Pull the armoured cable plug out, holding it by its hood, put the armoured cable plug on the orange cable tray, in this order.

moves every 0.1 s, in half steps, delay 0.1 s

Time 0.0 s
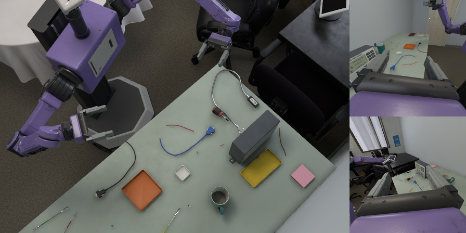C568 R426805369595507531531498405094e318862365 L520847452452507413415521549094e481816545

hold
B501500496
B504500487
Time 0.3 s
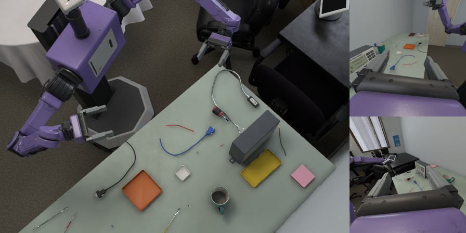C568 R426805369595507531531498405094e318862365 L520847452452507413415521549094e481816545

B508500473
R500500497 B513500458
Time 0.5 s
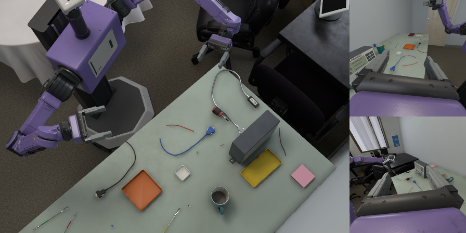C568 R424804368596507529529498404094e317862366 L520847448450507414416522550094e482816543

R498502496 L500502494 B516499446
B519499435
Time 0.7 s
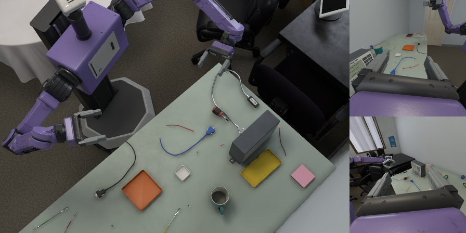C568 R419804363597507523523498403094e312862368 L520847438445507417420522556094e487816536

R497500497 L498500496 B522499428
B524498423
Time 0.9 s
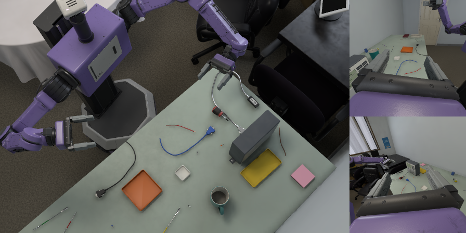C568 R410805357599507513514498401094e305862372 L518847422437507423425521563094e494816524

L500500497 B524498420
B524498419
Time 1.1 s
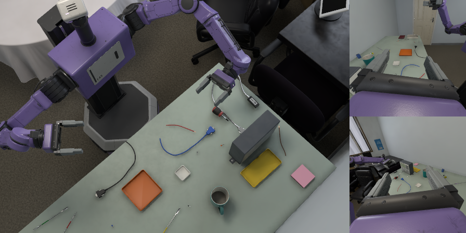C568 R400805351600507502502498400094e298862377 L514847403429507430433521571094e502816508

R497500500 B524498423
B522498428
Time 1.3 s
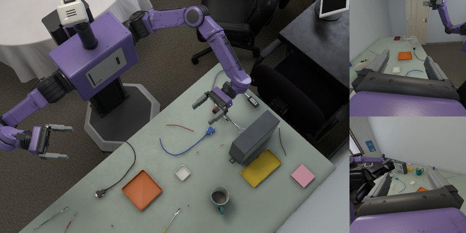C568 R388805346599507491491498400094e290862384 L508847385421507439441521578094e508817490

B520499436
B517499446
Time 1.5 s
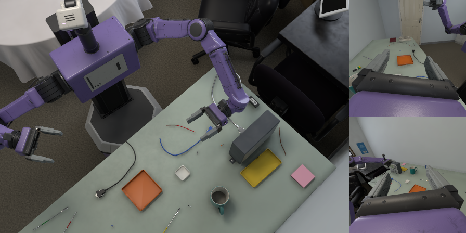C568 R378805343598507481481498402094e283862391 L501847369415507447450521584094e512816473

B513499456
R502500501 B509499469
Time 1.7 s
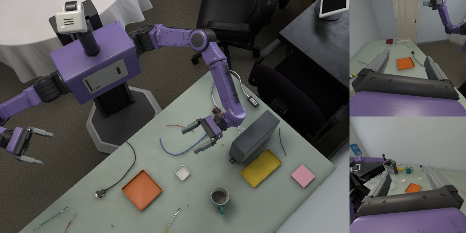C568 R370805341596507474474498403094e279862397 L495847358412507454456521587094e513816460

L502498504 B505500484
R503498503 L503498505
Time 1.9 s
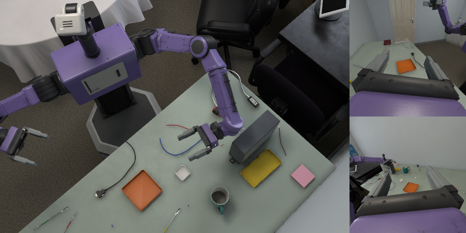C568 R366805341595507470470498405094e277862401 L491847353410507457459521589094e514817452

R506498502
hold
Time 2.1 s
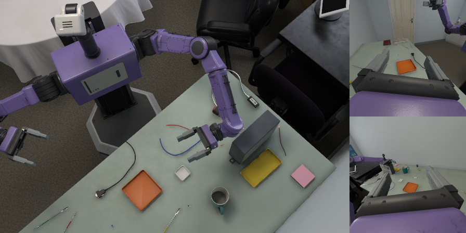C568 R366805341595507470470498405094e276862401 L491847352410507457460521589094e514817451

hold
hold
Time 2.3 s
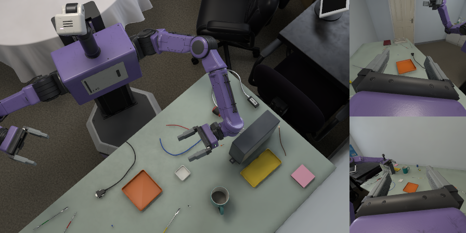C568 R366805341595507470470498405094e276862401 L491847353410507457460521589094e514816451

L510502513503494500500
L521506528508486499500
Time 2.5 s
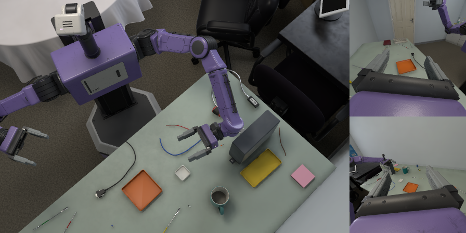C568 R366805341595507470470498405094e276862401 L491847353410507457460521589094e514816451

L535510548516476500500
L543512557520468501500
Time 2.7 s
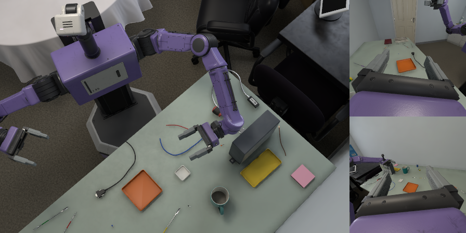C568 R366805341595507470470498405094e276862401 L493847355412508454456519588094e514816454

L548514561523462501500
L548514558524458499500
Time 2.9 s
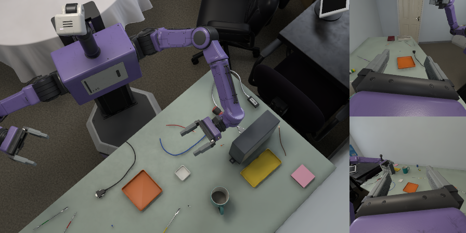C568 R366805341595507470470498405094e276862401 L496848359416511447448515584094e515813460

L546516554526458501500
L546516551527458499495
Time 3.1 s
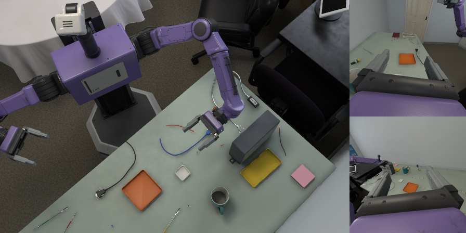C568 R366805341595507470470498405094e276862401 L500849364423514438439509579094e516810468

L544518547527458499500e474456577
L542516546527458499494e466454568
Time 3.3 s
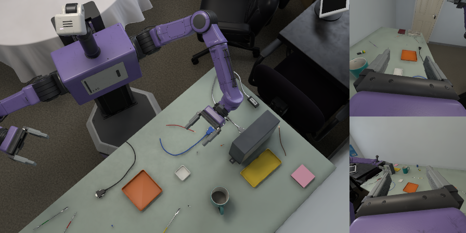C568 R366805341595507470470498405094e276862401 L504851368430519431430504572089e515807476

L542518543527458499500e458448556
L540518542527458499496e437430528
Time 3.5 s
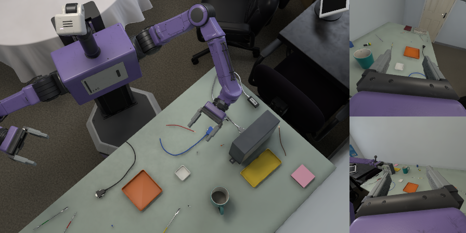C568 R366805341595507470470498405094e276862401 L507852371438524425423499563085e513804482

L540520542527458499500e405402483
L543518542527456499497e382392450
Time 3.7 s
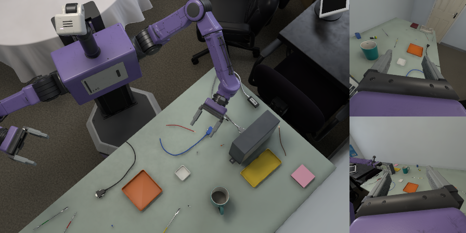C568 R366805341595507470470498405094e276862401 L510854375447529420416495554081e509800485

L546516541527456499500e375402434
L547516540525456498496e382424435
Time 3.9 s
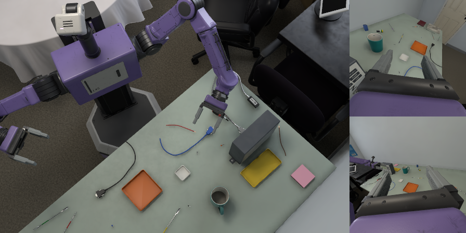C568 R367805341595507470470498405094e276862401 L513855378456535417410491544078e501791483

L546518541524456499500e394444439
L546520539524458499496e406458444
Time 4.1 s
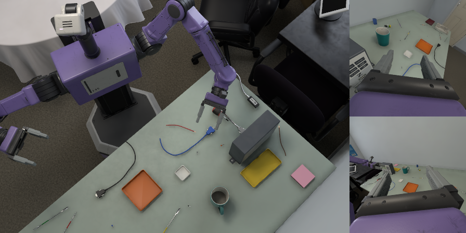C568 R366805341595507470470498405094e276862401 L517856381466541415406489532074e491784478

L545520540526458501500e417468453
L546520539527458499496e425476458
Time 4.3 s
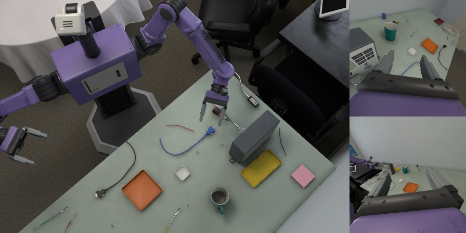C568 R366805341595507470470498405094e276862401 L520858385476546415403487520070e484781473

L547522540527456499500e427484454
L547524540527456499496e427490441
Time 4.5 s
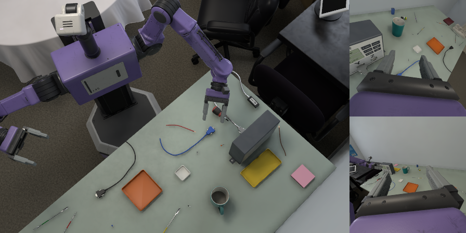C568 R366805341595507470470498405094e276862401 L524860388486553416401486508066e478779470

L549526541527456499500e429498429
L550528540527456499496e434506423
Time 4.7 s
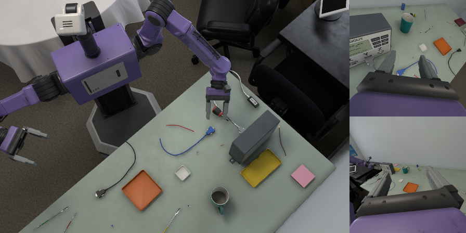C568 R366805341595507470470498405094e276862401 L528861391495558419401486495062e473778466

L552530538525458498500e443512428
L553532537525458498496e456516434
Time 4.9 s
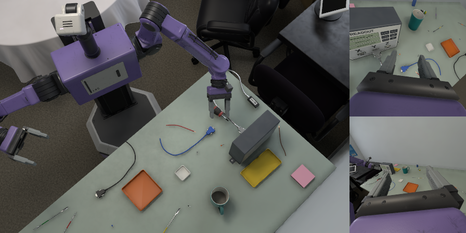C568 R366805341595507470470498405094e276862401 L531864394505564423402486483058e467777461

L555536534524458499500e469518440
L558540531526456501500
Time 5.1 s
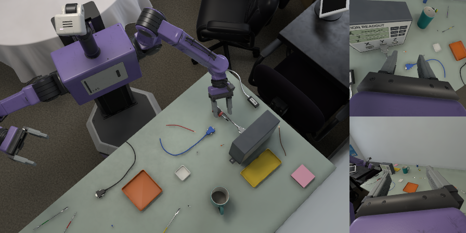C568 R366805341595507470470498405094e276862401 L535866397513569429405488471054e463779455

L560544525526456501500
L564548517527456499500
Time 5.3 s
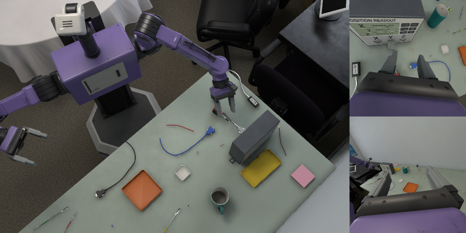C568 R366805341595507470470498405094e276862401 L540869399520574435409490460054e462780451

L564554504525458498500
L560556493524462499500
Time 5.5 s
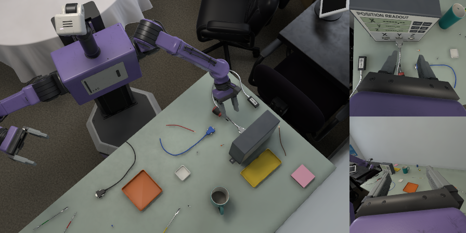C568 R366805341595507470470498405094e276862401 L545873401527578444414493449054e461782446

L548550486518470500500
L535538483514478499500
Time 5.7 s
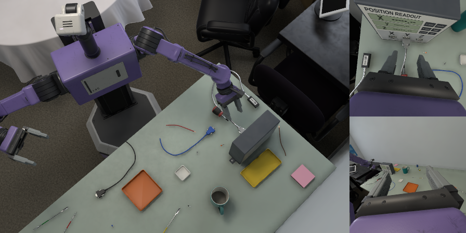C568 R366805341595507470470498405094e276862401 L550877400533581452420497440054e462786440

L522524487
hold
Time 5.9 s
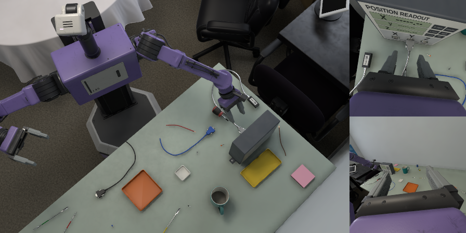C568 R366805341595507470470498405094e276862401 L552880399535583457424499435054e463789436

hold
L500502500500498500500
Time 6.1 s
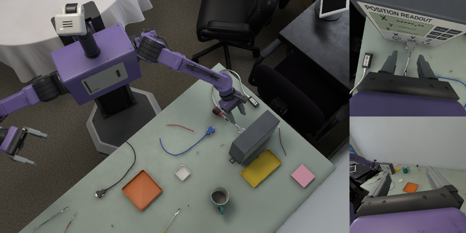C568 R366805341595507470470498405094e276862401 L553881398537583458425500434054e463790434

L500500500
hold
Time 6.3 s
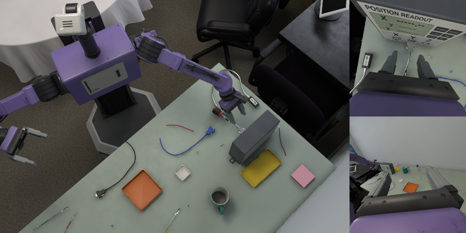C568 R366805341595507470470498405094e276862401 L553881398537583458425500434054e463791434

hold
L505510491
L508524481
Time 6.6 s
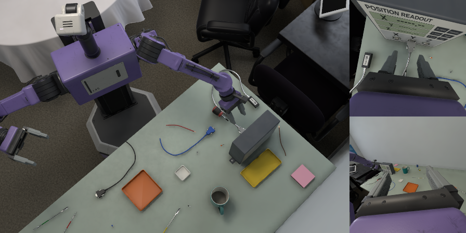C568 R366805341595507470470498405094e276862401 L553881398537583458425500434054e463791434

L517542467
L521552460500498500500
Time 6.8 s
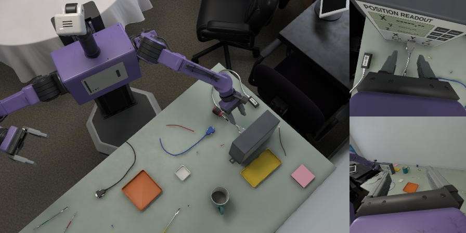C568 R366805341595507470470498405094e276862401 L554882397537583458425500434054e464791433

L525554458
L522550461
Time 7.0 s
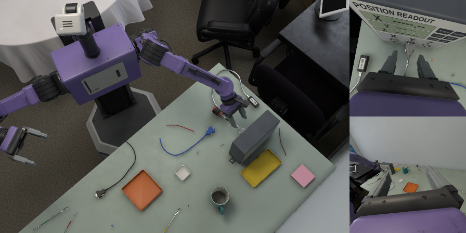C568 R366805341595507470470498405094e276862401 L555886394537583459425500434054e467793431

L520542467
L518534476
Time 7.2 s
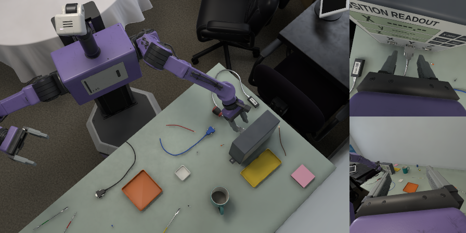C568 R366805341595507470470498405094e276862401 L557890391537583459426500433054e470796429

L514526480
L512520486
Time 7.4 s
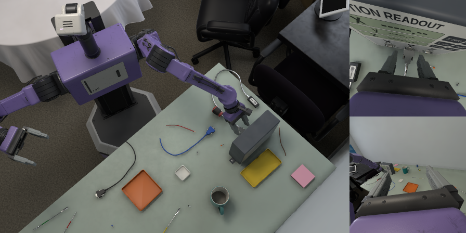C568 R366805341595507470470498405094e276862401 L558893389537583459426500433054e472798428

hold
hold
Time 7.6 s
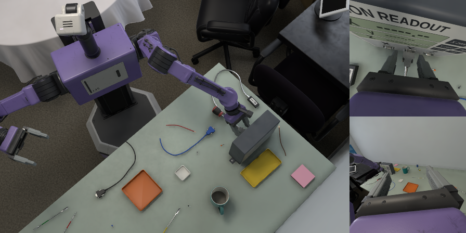C568 R366805341595507470470498405094e276862401 L559895388537583459426500433054e474800427

hold
L500500500500500500460
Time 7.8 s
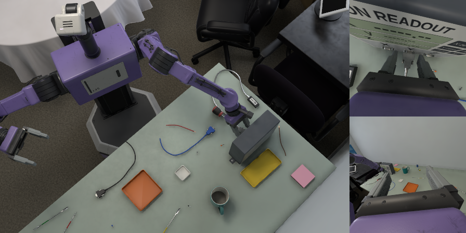C568 R366805341595507470470498405094e276862401 L560896387537583459426500433054e474800427

L500500500500500500460
L500500500500500500460
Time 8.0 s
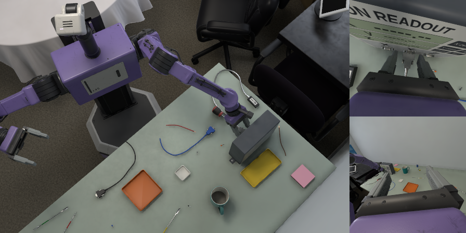C568 R366805341595507470470498405094e276862401 L560896387537583459426500433052e474800427

L502500501500498500470
hold
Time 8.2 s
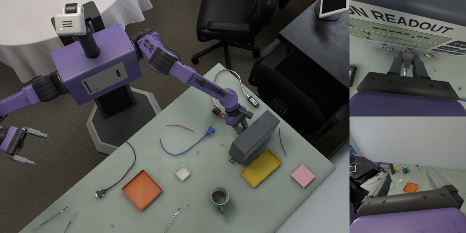C568 R366805341595507470470498405094e276862401 L560896387537583459426500433030e474800427

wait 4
L499500504
L495500509
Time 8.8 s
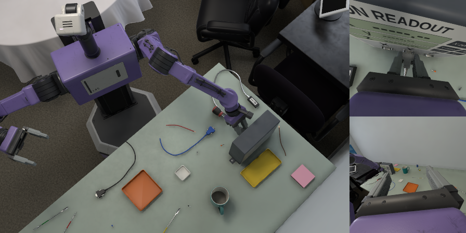C568 R366805341595507470470498405094e276862401 L560896387537583459426500433030e474800427

L491500514
L486500520
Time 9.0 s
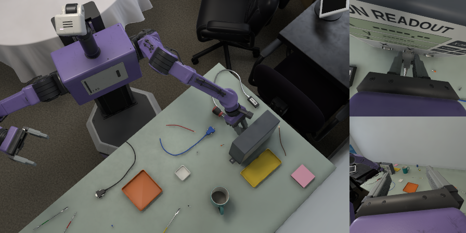C568 R366805341595507470470498405094e276862401 L560896387537583459426500433030e474800427

L482500524e486492501
L477498530e485490503
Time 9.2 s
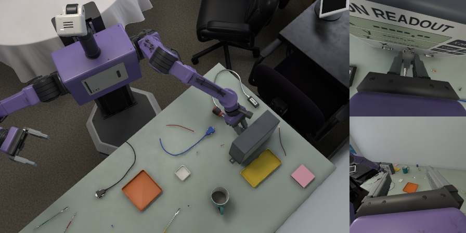C568 R367805340595507470470498405094e276862401 L560896387538582458426500433030e474799428

L479488537
L490480533
